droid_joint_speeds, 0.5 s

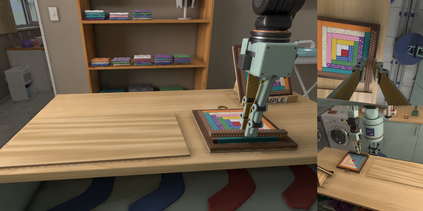R joints -3 39 130 6 11 -92, 608 34 74, 0 2 -100, -100 4 0, 18. Torso joints 222. Base. Camera 105 340 371, 91 -7 -40, -8 -100 0

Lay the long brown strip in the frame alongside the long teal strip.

[0.03, 0.01, 0.00, 0.00, -0.02, -0.03, 0.94, 0.000, 0.000, 0.000, 0.000]
